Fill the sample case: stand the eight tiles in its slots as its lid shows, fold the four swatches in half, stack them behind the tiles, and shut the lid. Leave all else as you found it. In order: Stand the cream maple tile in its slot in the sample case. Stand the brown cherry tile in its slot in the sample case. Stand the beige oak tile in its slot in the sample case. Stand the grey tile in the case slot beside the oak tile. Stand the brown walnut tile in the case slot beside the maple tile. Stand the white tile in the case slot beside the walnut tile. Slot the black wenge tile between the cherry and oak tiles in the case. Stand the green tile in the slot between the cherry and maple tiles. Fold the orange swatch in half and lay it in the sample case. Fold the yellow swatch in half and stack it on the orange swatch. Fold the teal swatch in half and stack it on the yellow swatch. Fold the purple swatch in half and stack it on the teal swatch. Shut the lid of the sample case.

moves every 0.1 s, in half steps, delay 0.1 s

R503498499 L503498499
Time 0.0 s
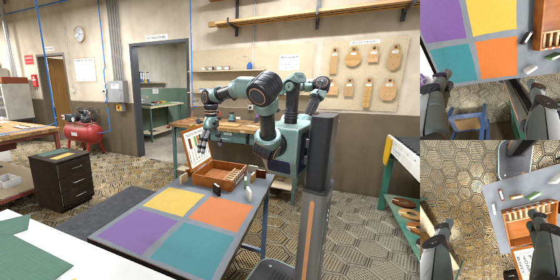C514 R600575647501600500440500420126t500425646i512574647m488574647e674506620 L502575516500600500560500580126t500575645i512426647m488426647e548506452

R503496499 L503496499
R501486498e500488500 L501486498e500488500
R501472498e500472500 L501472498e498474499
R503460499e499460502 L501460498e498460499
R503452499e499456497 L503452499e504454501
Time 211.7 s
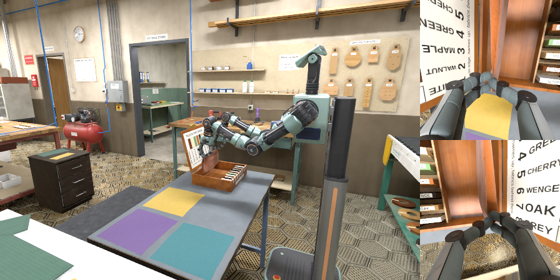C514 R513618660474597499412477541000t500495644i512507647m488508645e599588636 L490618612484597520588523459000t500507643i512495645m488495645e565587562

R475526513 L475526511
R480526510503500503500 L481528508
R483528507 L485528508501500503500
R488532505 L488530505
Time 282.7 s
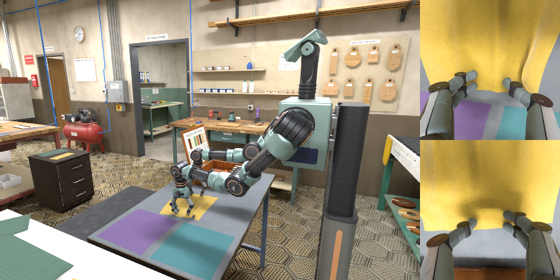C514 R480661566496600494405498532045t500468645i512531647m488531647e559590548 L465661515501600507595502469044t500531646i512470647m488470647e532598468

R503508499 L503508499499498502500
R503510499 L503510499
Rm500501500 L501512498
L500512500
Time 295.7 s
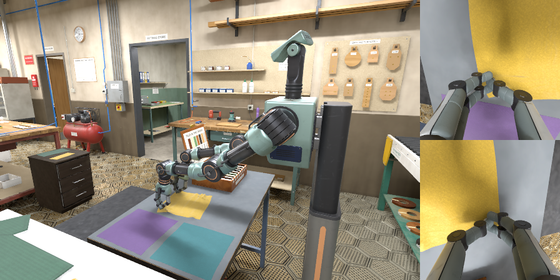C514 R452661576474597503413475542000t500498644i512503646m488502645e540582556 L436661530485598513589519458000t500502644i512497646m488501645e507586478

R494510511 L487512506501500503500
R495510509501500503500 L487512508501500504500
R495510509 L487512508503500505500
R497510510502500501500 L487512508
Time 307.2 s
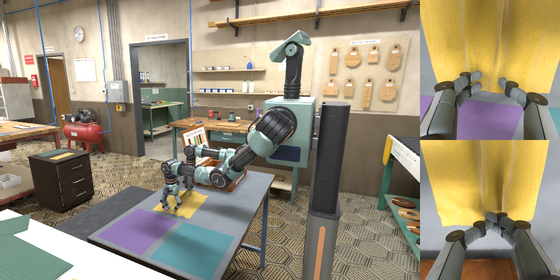C514 R471655571496600494408498538000t500498642i512501645m488508646e549594551 L450661523498600501592502461028t500523645i512478647m488478647e516594477

hold
hold
hold
Lt500495501i500505500m500505500
Lt500490501
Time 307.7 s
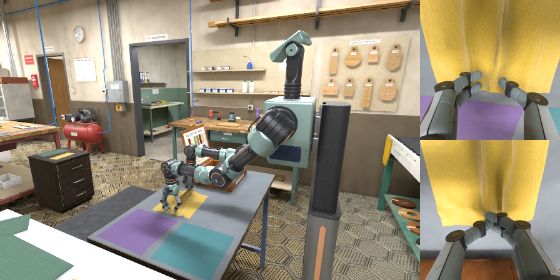C514 R471655571496600494408498538000t500498642i512501645m488508646e549593551 L450661523499600501592502461028t500523645i512478647m488478647e515594477

Lt500501500i500505500m500505500
Li500506500m500506500
Lt500496499i500501500m500501500
Lt500488498i500505498m500505498
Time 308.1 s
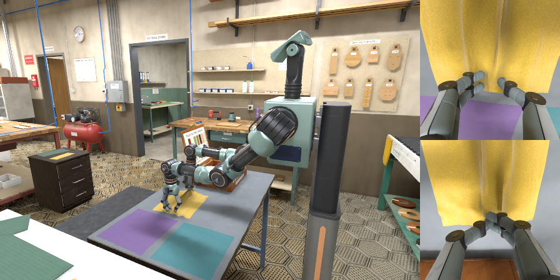C514 R471655571496600494408498538000t500498642i512501645m488508646e549593551 L450661523499600501592502461022t500523645i512485647m488484647e515593477

Lt500481495i500509496m500509496
Lt500479492i500511495m500511495
Lt500484494i500509497m500509497
Lt500491497i500507498m500506498
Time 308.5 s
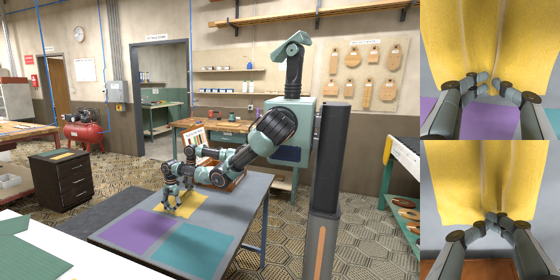C514 R470655571496600494408498538000t500498642i512501645m488508646e549593551 L450662523498600501592502461000t500508641i512491643m488492643e515594477

hold
Li500507498m500506498
Lm500505499
Lt500494497i500507498m500504499
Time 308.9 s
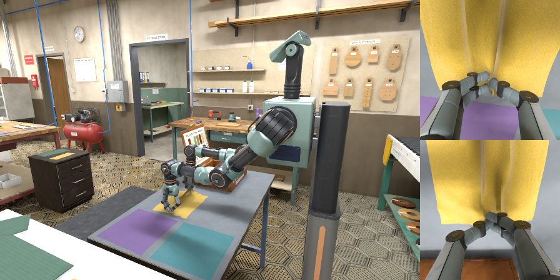C514 R471655571496600494408498538000t500498642i512501645m488508646e549594551 L450662523498600502592503461000t500507642i512491644m488493644e516594477

Lt500495498i500506498m500503499
Lt500496499i500504499m500502500
Lt500495498i500505499m500503499
Li500506499
L505502497t500494498m500504499
hold
L505500497i500507498
Lt500493497m500505498
L503498497
hold
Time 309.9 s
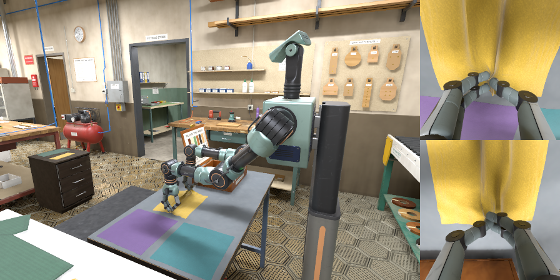C514 R470655571496600494408498538000t500498642i512501645m488508646e549594551 L450661523498600501592502461000t500507643i512492645m488494644e516594477

L503496497t500493497
hold
L503496499
Li500507497
L503492499
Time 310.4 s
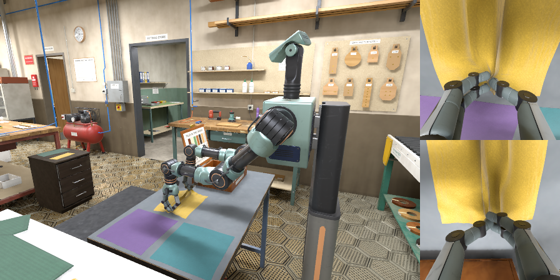C514 R470655571496600494408498538000t500498642i512501645m488508646e549594551 L450661523498600501592502461000t500506643i512493645m488494644e516594477

L503488499t500493497
L503484499
L503480499
L503476499m500505498
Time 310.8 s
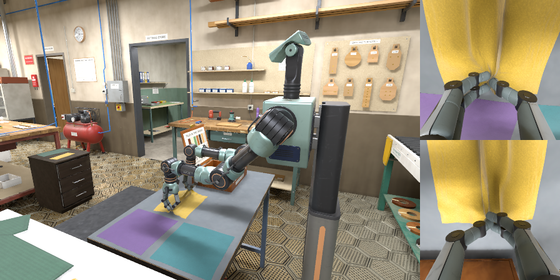C514 R470655571496600494408498538000t500498642i512501645m488508646e549594551 L450658523498600501592502461000t500506643i512493645m488494644e517595477

L503474499
L503480499
hold
hold
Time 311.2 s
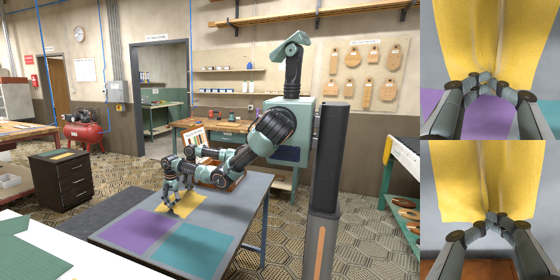C514 R470655571496600494408498538000t500498642i512501645m488508646e549594551 L450655523498600501592502461000t500506643i512493645m488494644e517595477

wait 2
L503496499
hold
R503492499 L501492498
R500484500499500502500 L498484499502500501500
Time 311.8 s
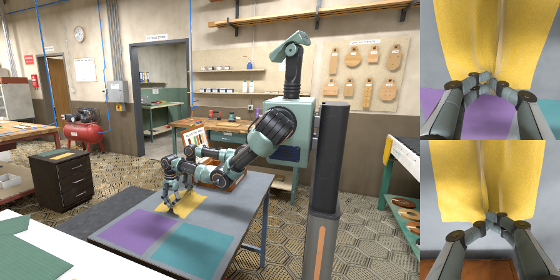C514 R470655571496600494408498538000t500498642i512501645m488508646e549594551 L450655523498600501592502461000t500506643i512493645m488494644e517595477

R497476501501500504500 L496474501504502501500
R497472501 L496472501503502503500
R496470501501502503500 L496472501
R496470501501502503500 L496472501503500503500
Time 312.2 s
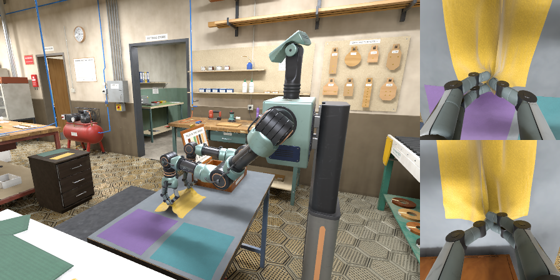C514 R470650571494600495408496538000t500498642i512501645m488508646e549594550 L449650524497600503592504460000t500506643i512493645m488494644e517594477

R495472503501500504500 L493470502
R497474501501500504500 L496474501504500501500
R497472501 L495472503504502501500
R497472501501502503500 L496472501503502503500
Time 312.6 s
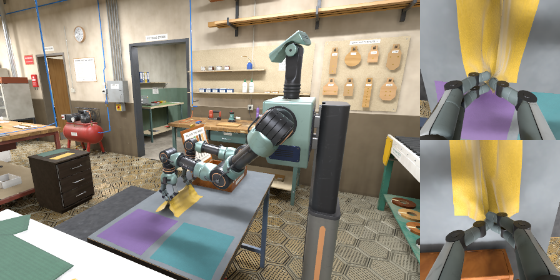C514 R468645572491599495408493539000t500498642i512501645m488508646e549593550 L447645524496600506591506460000t500506643i512493645m488494644e517594477

R495470503501500504500 L496470501503500503500
R497472501 L497472501504500501500
R497476501499500502500 L497478501
L497486501
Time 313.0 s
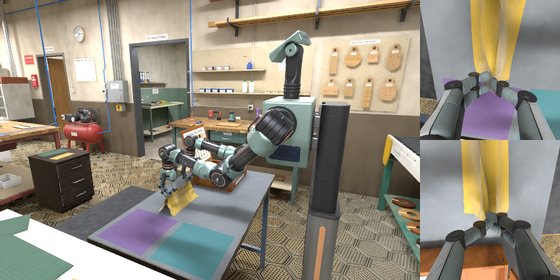C514 R467639572489599495408491539000t500498642i512501645m488508646e548593550 L446639525494600508591508460000t500506643i512493645m488494644e516593478

hold
hold
hold
hold
